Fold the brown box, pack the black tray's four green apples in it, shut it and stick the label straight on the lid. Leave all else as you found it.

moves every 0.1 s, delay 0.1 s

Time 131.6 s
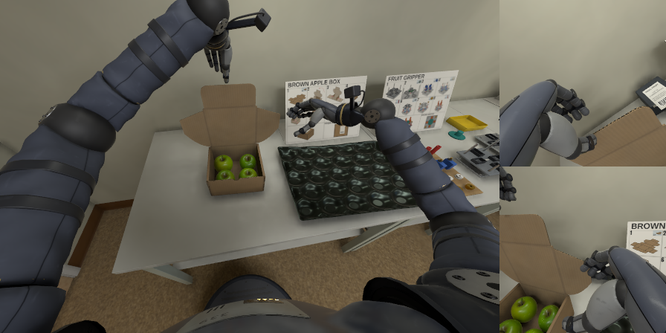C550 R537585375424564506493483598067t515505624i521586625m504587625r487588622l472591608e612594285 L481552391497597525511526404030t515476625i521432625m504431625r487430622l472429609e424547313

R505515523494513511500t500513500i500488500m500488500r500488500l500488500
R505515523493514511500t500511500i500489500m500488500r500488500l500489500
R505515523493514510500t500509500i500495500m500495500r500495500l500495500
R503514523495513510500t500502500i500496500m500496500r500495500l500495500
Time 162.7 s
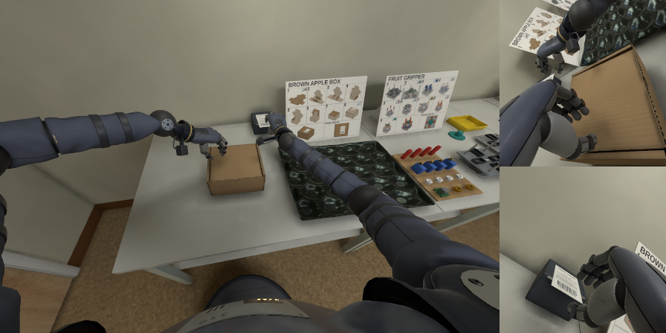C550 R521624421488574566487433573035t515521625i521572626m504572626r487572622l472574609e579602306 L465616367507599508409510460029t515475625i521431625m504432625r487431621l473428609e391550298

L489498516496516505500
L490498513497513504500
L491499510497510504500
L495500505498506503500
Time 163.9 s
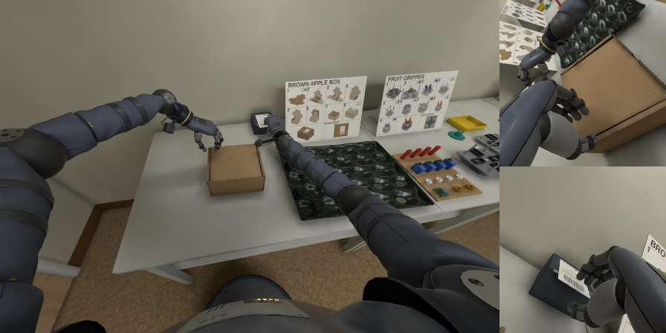C550 R520631428489574566487433573035t515521625i521571626m504571626r487572622l472574609e567602310 L459615374500600500401500485029t515475625i521431625m504432625r487431621l473428609e400553304

R496500521t500506500i500494500m500494500r500494500
R498500512500500500500t500505500i500494500m500494500r500494500l501495500
Rt500505500i500494500m500494500r500494500l501495500
Rt500505500i500494500m500494500r500494500l500494500
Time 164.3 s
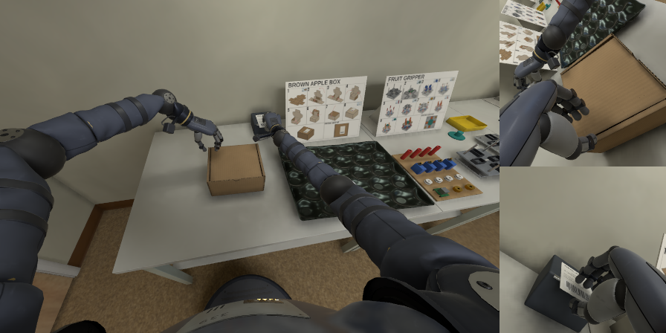C550 R519632435489575566487433573020t515529625i521564626m504564626r487564622l472568609e559599313 L460615374500600500401500484029t515475625i521431625m504432625r487431621l473428609e400553304

Rt500505500i500493500m500494500r500494500l500495500
Rt500505500i500493500m500494500r500494500l500495500
Rt500505500i500493500m500494500r500494500l500494500
Rt500505499i500493499m500494499r501494499l500494500
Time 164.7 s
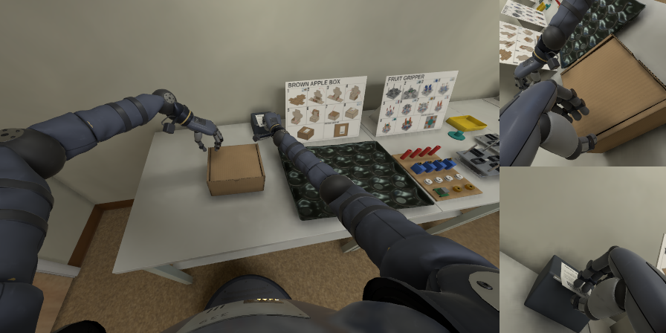C550 R519632435489574566487433573007t515534625i521556626m504557626r487557622l472562609e559599313 L459615374500600500401500484029t515475625i521431625m504432625r487431621l473428609e400553304

Rt500507499i499498499m500499499r501495499l500494500
Rt501508497i499494497m500496497r500493500l500491500
Rt501508497i499493497r500495500
Rm500495499r500498499
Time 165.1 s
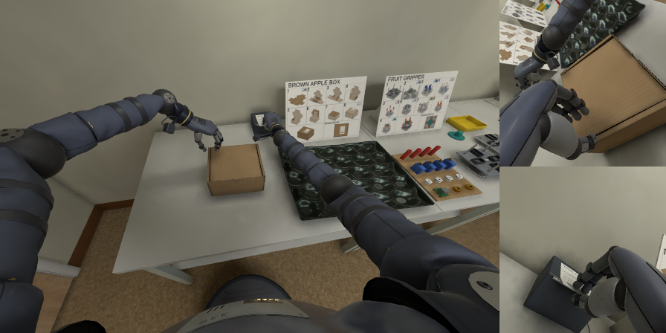C550 R519631435489574566487433573003t515536625i521554626m504555625r487552622l472553610e559599314 L460615374500600500401500484029t515475625i521431625m504432625r487431621l473428609e400553304

R501501499t501507498m500497500r501496498
R502495492t501508498e519500498
R503489483t501508498i499493498m500497499r501497499
R504484476t500508498i499493498m500497498r501497498
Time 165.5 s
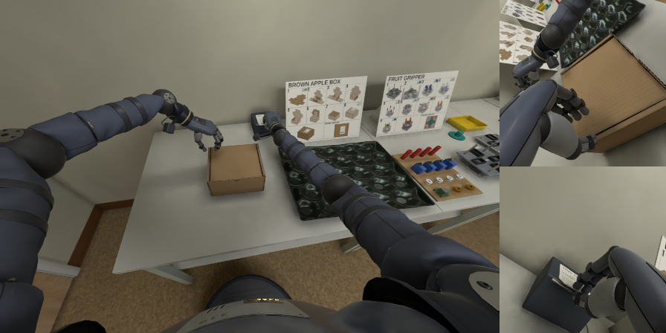C550 R520629433489574566487433573000t515539624i521552625m504553626r487550622l472550610e567599311 L460615373500600500401500484029t515475625i521431625m504432625r487431621l473428609e400553303

R504481476t500509497i499493498l500499500
R503480478t500509497i500493498m500497499r499500500
R503476479t501510496i500492497m500496498r500501501
R503465481t501512496i500491497
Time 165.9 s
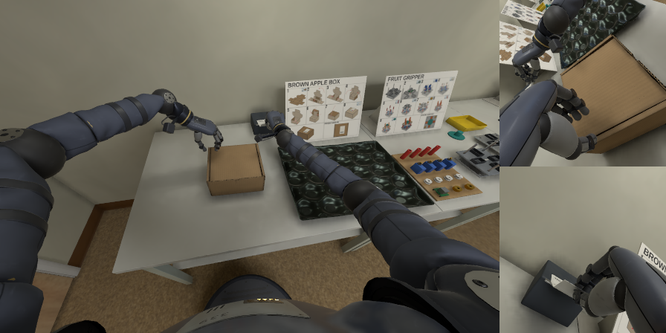C550 R521621423489574566487433573000t515540624i521551626m504552625r488548620l472549610e579600308 L460615374500600500401500484029t515475625i521431625m504432625r487431621l473428609e400553304

R502456482t501513495i499491496m501495498e524482502
R496454479501500500500t501515495r500499500e520483502
R489459473503500500500e513492499
R480475465504501501500t501517494i499490496r500499499e504506494
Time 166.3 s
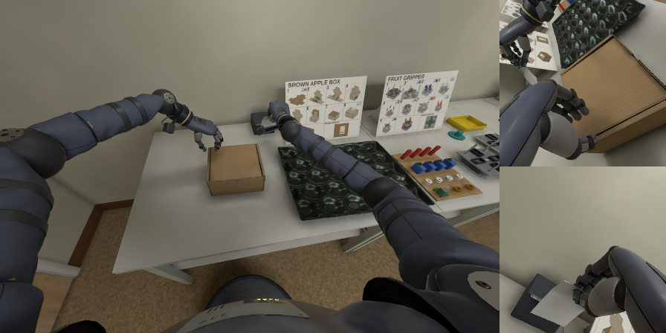C550 R520603413489573567487432572000t515540624i521551625m505552625r488548621l472549610e588594308 L459615374500600500401500484029t515475625i521431625m504432625r487431621l473428609e400553304

R473490459506501501500t501517493i499489495m500494497r500499499e496517490
R469499456507501501500e490523488
R468501455507501501500e485524488
R467502456507501501500e482524487
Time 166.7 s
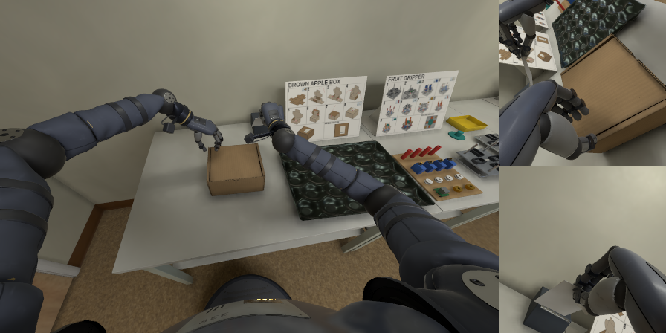C550 R509598395489567573489426566000t515541624i522551625m504552626r488547620l472549610e585603303 L459615374500600500401500484029t515475625i521431625m504432625r487431621l473428609e400553304

R467502456508502502500e479524487
R467502456508502502500e478523488
R468503457507501501500
R473502462506501501500
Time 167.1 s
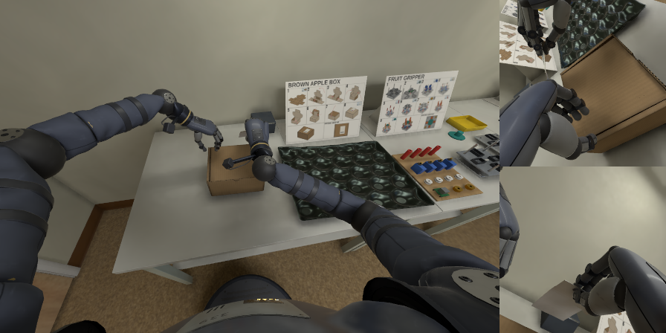C550 R494599376490558581492419558000t515541624i522551625m504552626r488547620l472549610e575613297 L460615374500600500401500484029t515475625i521431625m504432625r487431621l473428609e400553304

R479502470505501501500
R488501484
R496500496
hold
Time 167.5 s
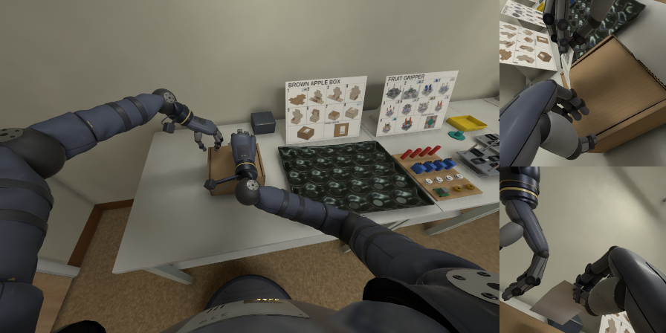C550 R487599365490553584494415553000t515541624i522551625m504552626r488547620l472549610e570617294 L460615374500600500401500484029t515475625i521431625m504432625r487431621l473428609e400553304

hold
R501509500500502500500
R502517499500504500500e498504495
R501520495500503499500m500493496
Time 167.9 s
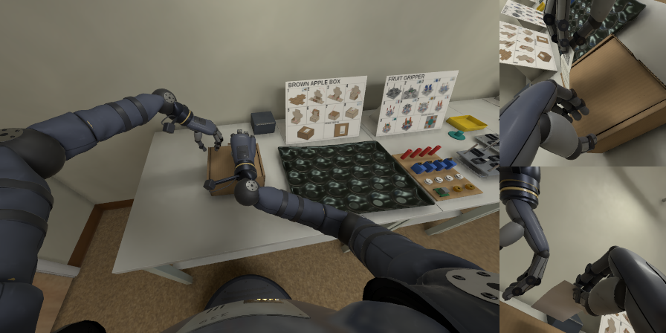C550 R487602365492554584495416553000t515541624i522551625m504552626r488547620l472549610e569618293 L459615374500600500401500484029t515475625i521431625m504432625r487431621l473428609e400553304

R501519491500502500500
R502518488
R501516487
R501515489
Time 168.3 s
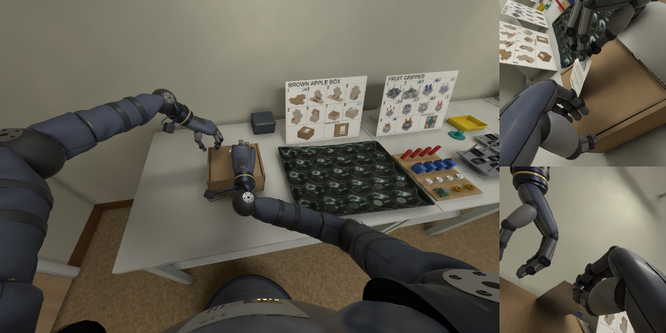C550 R488610361494553584496415553000t515541624i522551625m504552625r488547620l472549610e570621288 L459615374500600500401500484029t515475625i521431625m504432625r487431621l473428609e400553304

R501515492
R500515494
R500513495e502501497
R500507497
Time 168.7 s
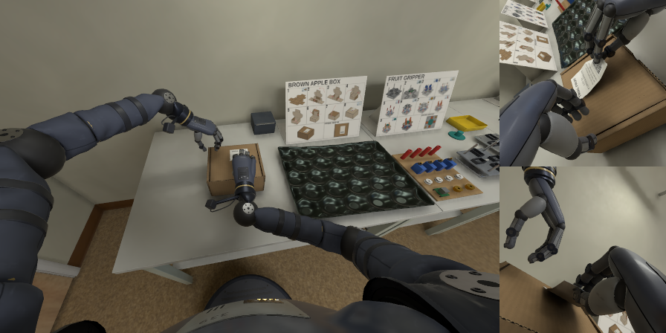C550 R488617358494553584496415553000t515541624i522551625m504552625r488547620l472549610e571622285 L459615374500600500401500484029t515475625i521431625m504432625r487431621l473428609e400553304

hold
hold
R500500500 L511501501
L523503502e513499507
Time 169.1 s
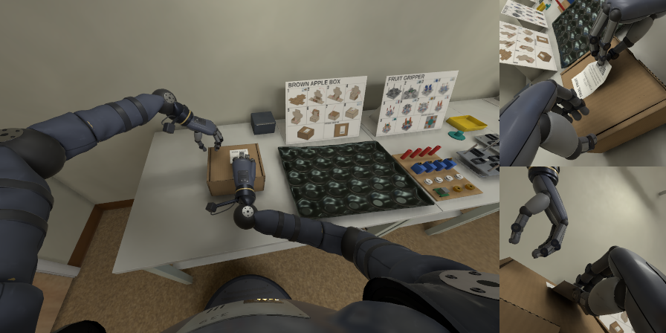C550 R488618357494553584496415553000t515541624i522551625m504552625r488547620l472549610e571622285 L460615374500600500401500484029t515475625i521431625m504432625r487431621l473428609e401554305

L534505504e521498511
L541505505
L543505505501500500500
L541506504
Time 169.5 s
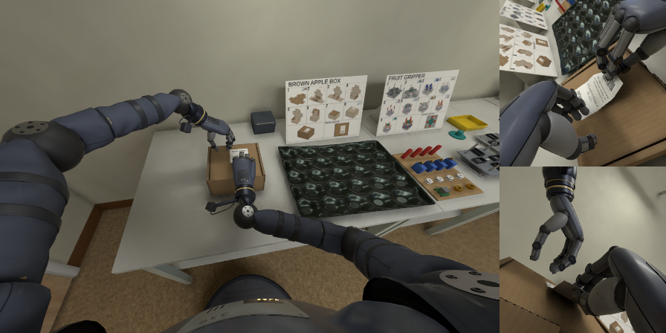C550 R488617357494553584496415553000t515541624i522551625m504552625r488547620l472549610e571622286 L476616375500600500401500485029t515475625i521431625m504432625r487431621l473428609e412553310

L529511502
L516515501
L506516501e508508502
Rt500512496i498491497m501495498 L501514501e504505500
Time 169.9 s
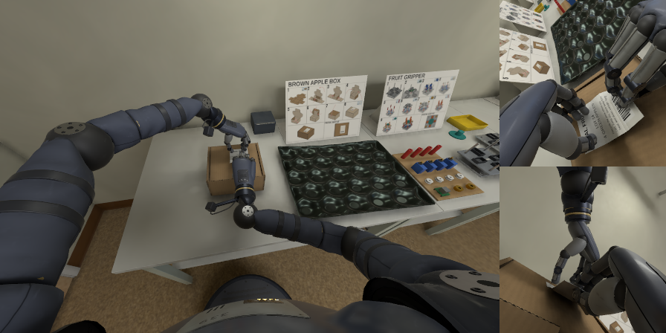C550 R488617357494553584496415553000t515541624i522551625m504552625r488547620l472549610e571622286 L487622376500600500401500485029t515476625i521431625m504432625r487431621l473428609e419557312

Rt500504499i499497499m500498499 L500512499
Rt500499500i500501500m500501500r500501500l500501500 Lt498499500
Rt500498500i501502500m500502500r500503500l500503500 Lm500499501
Rt500497500i501504500m500504500r500504500l500504500 Lt498498500
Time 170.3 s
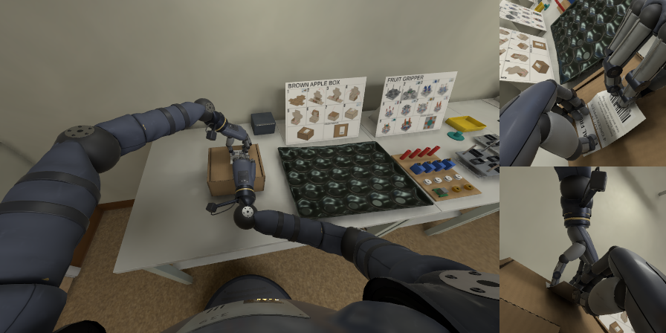C550 R488618358494553584496415553000t515539624i522552626m504553625r488548620l472549609e571622286 L487623377499600501401500484030t516477624i521431625m504432625r487431621l473428609e420558313

Rt500496500i501505500m500505500r500505500l499505500
Rt500487500i500514500m500513500r500516501l499518501
Rt500484499i499513500m500512500l500517500 Lt498497500m500498501
Rt500485499r500513501l501510500
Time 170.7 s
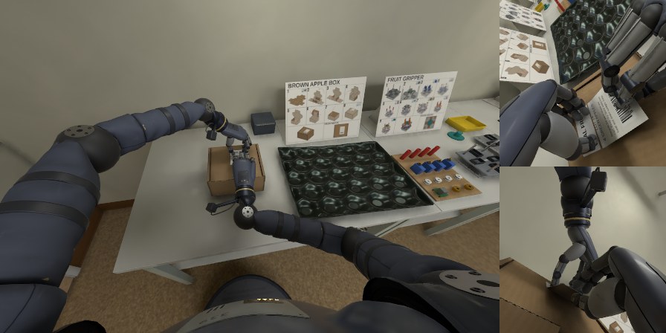C550 R488618358494553584496415553015t515531625i522561625m504561625r488558621l471561610e571622286 L487623377499600501401500484030t516477624i521432625m504432625r487431621l473428609e420558313

Rt500490499r500506500l501506499
Rt499494499 Lt497496500
R500500499
R500500498t499499500 Lt497496499m500497501
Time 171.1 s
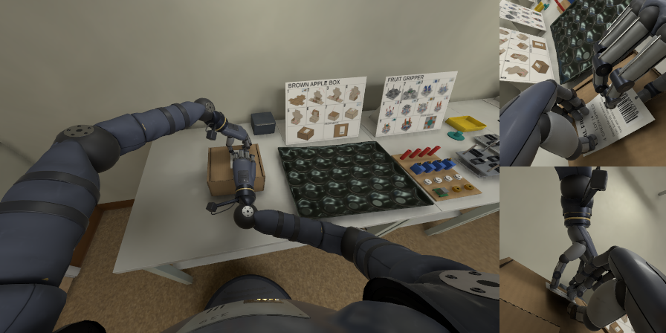C550 R488618358494553585496415553033t516519623i521567625m504567625r488568621l472570609e571622286 L487623377499600501401500484030t516476625i521431625m504432625r487431621l473428609e420558313

R501499492t499500500
R502498486t499502500 Lt497496499
R503497484t500506501
R503498485t500506501 L499511500
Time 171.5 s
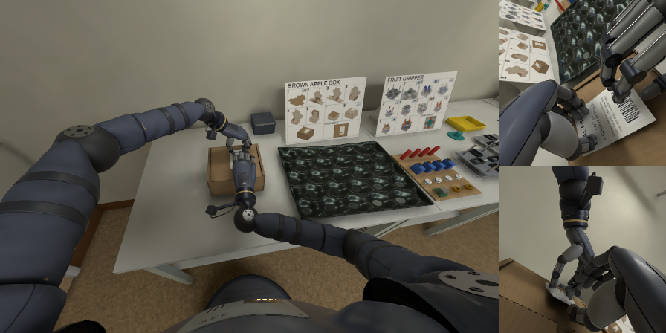C550 R489617354494553585496415553033t515520623i521567625m504567625r488568621l472570609e572624284 L487623377500600501401500484030t516476624i521431625m504431625r487431621l473428609e420558313

R502498485t500505501 Lt497495499
R502498487
R501499493 Lt496495499
Lm500498502
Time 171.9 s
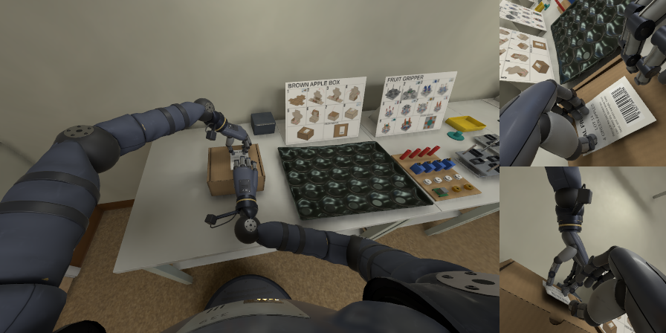C550 R490616347494553584496415553027t515525625i521567625m504567625r488568621l472570609e573625281 L487623377500600501401500484030t515476624i521431625m504431625r487431621l473428609e420558313

hold
hold
R500501502
L499511500499500500500t498497500i501500501m500497502
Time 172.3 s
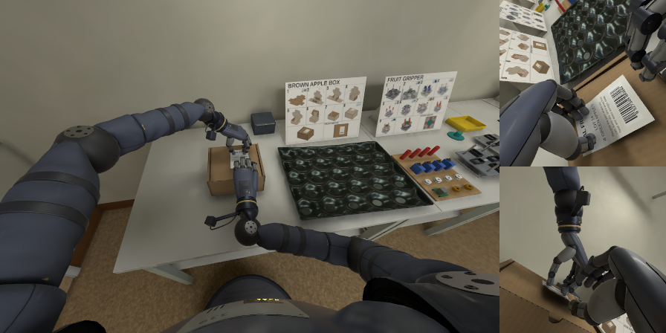C550 R490616347494553584496415553027t515525625i521567625m504567625r488568621l472570609e573625281 L487623377500600501401500484028t514474624i521431625m504432625r487431621l473428609e420558313

R500502503
hold
R500501503 Lt499498500m500496502
Li500499500
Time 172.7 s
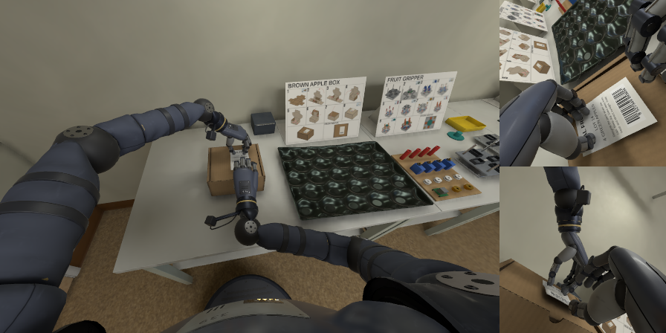C550 R490616347494553584496415553027t515525625i521567625m504567625r488568621l472570609e573625281 L487623377501600501401501484027t514474624i521432626m504432625r487431621l473428609e420558313

Lt499499500
R502500502 L499511499
R510494503e509497504 L500511493t500499500
R520487505e518494505 L500510488m500495501
R531481507e528489504 L501510483t502500500
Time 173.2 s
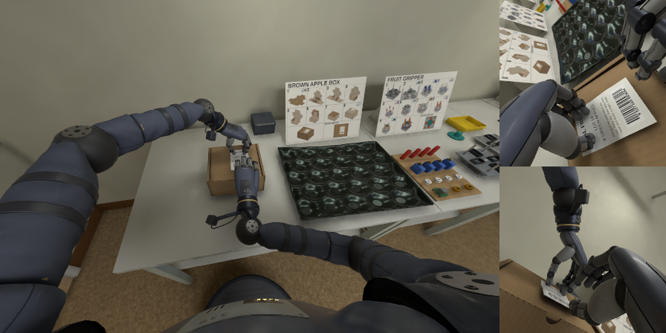C550 R493613347494553584496415553027t515525625i521567625m504567625r488568621l472570609e577623282 L487623376500600502401501483027t511473624i521431626m504431625r487431621l473428609e417557312

R538479509t500497500i500504500m500504500r500504501l501504500e535484503 L501510482t504501500i500499499
R541481513t500488500i500513500m500513500r500513501l501512500e538480501 L501510481t504502501
R542484517t500480500i500520500m500520500r500518501l500520499e539478500 L501510481m501499501
R543485518t500475500i500525500m500524500r500524500l500523496e540475498 L501510482t506503501m501500501
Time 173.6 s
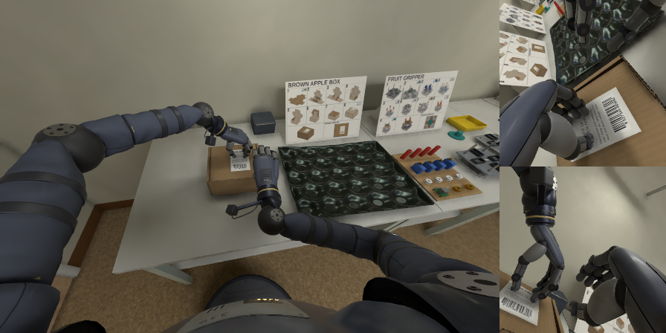C550 R509605352494553584496415553041t515519625i521575626m504575625r488575622l473578610e594615282 L488623369501600502401501484028t512473624i521431625m504428625r487431621l473428609e412555310

R541486516t500474499i500526499m500525500r500523500l499521493e538473496 L501509483t506503501i500500501
R535488514t500480498i500519498m500520500r500518499l500514494e531475496 L501509482t507504501m500500501
R527491511r500511499e523480496 L500509481i500501500
R514495506r500507499 L499509482
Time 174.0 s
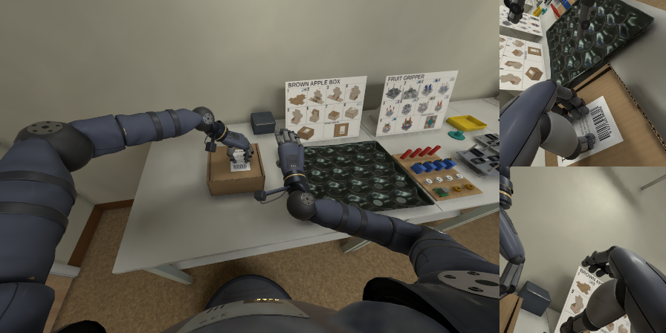C550 R526599358494553584496415553096t515490624i521605625m503604626r488602622l472603603e608603280 L489623363500600502401501484030t516475625i521431625m504431625r487431621l473428609e409553309

L500509483m500499501
R500501501r500502500
R500501501 L499507494
L498496496
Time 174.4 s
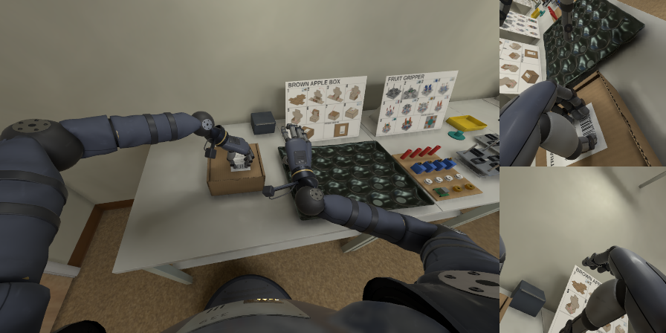C550 R528598359494553584496415553096t515488623i521602625m503606626r488607621l472604602e609603280 L490623359500600502401501484029t516475624i521431625m504431625r487431621l473428609e408551308

L495484497t503507500i500495500m500495501r500495500l500496500e496488498
L484474499t499513500i500487501m500487500r500487500l500488500e487483493
L470473499t497519499i500479500m500482499r500482500l500480499
L459479499t497524500i500475500m500480500r500478500l499477496
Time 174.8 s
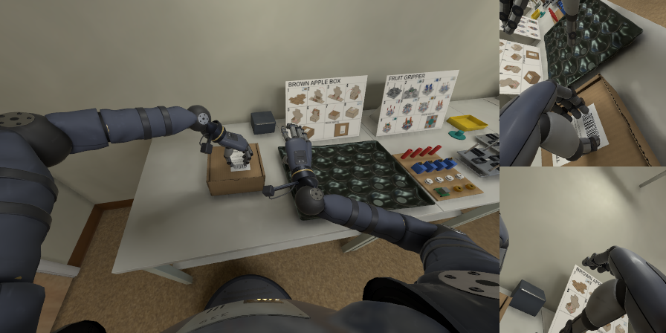C550 R528598359494553584496415553096t515488623i521602625m503606626r488607622l472604602e609603280 L484616357500600501401500484047t518484625i521423626m504422626r487423622l473420610e401546304

L454485499t498524498i500475498m500475499r500474500l499481493
L454488499t499517498l500490495e473498481
L454488500l500493496e476496481
L454487499l499494497e477497480
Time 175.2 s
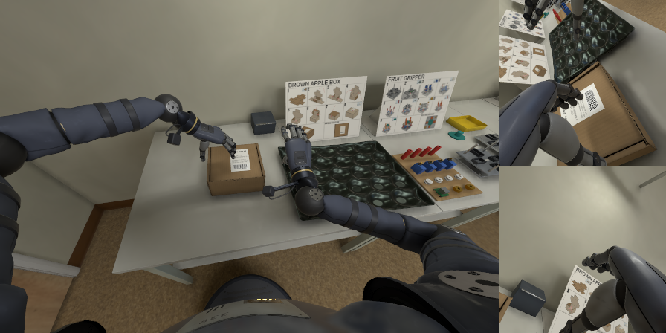C550 R528598359494553584496415553096t515488623i521602625m503606626r488607622l472604602e609603280 L465609357500600501401500484096t515510623i521395624m504396626r487395622l473401605e389545296

L455487499e479498480
L462490500t500501500e485498485
L471493500
L485496500
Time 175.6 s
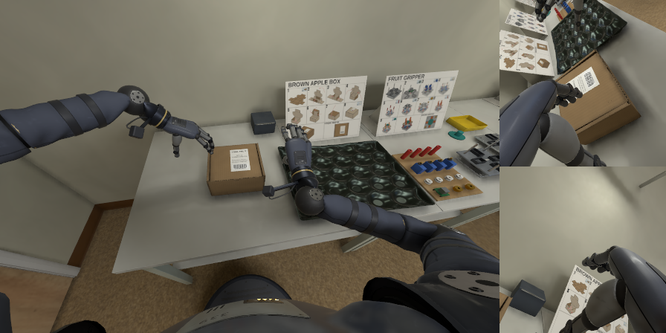C550 R528598359494553584496415553096t515488623i521602625m503606626r488607622l472604602e610603280 L447604357500600501401501484096t515512623i521394624m504394625r487394622l472396602e382544289

L496499500
L500500500
hold
hold
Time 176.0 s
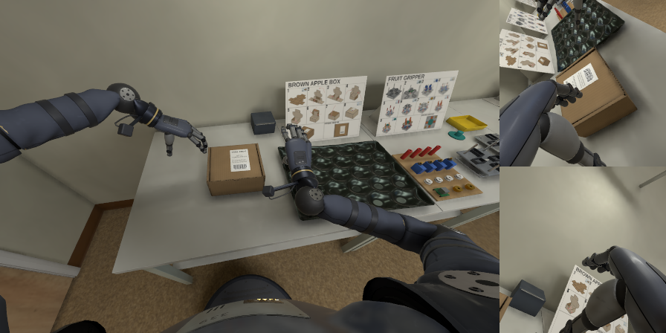C550 R528598359494553584496415553096t515488623i521602625m503606626r488607622l472604602e609603280 L444603357500600500401500484096t515512623i521394624m504394625r487394622l472395602e381544288

hold
R500499499
R500499498
hold
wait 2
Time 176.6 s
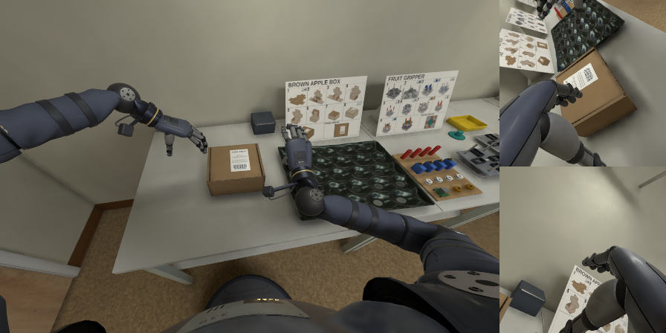C550 R528598359494553584496415553096t515488623i521602625m503606626r488607622l472604602e609603280 L444603357500600500401500484096t515512623i521394624m504394625r487394622l472395602e381544288

hold
hold
hold
hold
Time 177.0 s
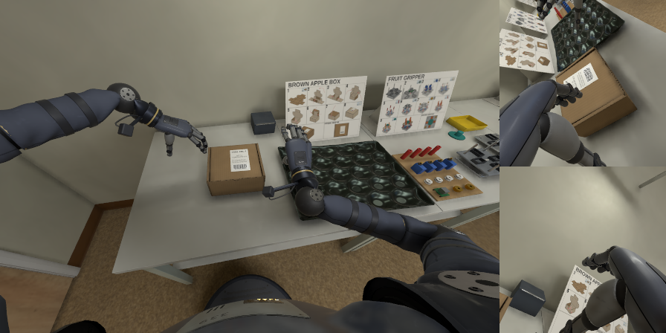C550 R528598359494553584496415553096t515488623i521602625m503606626r488607622l472604602e609603280 L444603357500600500401500484096t515512623i521394624m504394625r487394622l472395602e381544288

hold
hold
hold
hold
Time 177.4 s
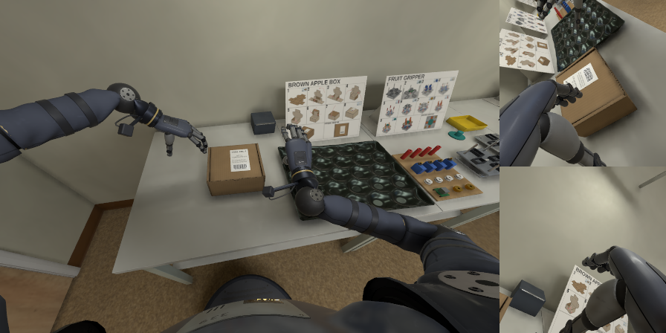C550 R528598359494553584496415553096t515488623i521602625m503606626r488607622l472604602e609603280 L444603357500600500401500484096t515512623i521394624m504394625r487394622l472395602e381544288

done
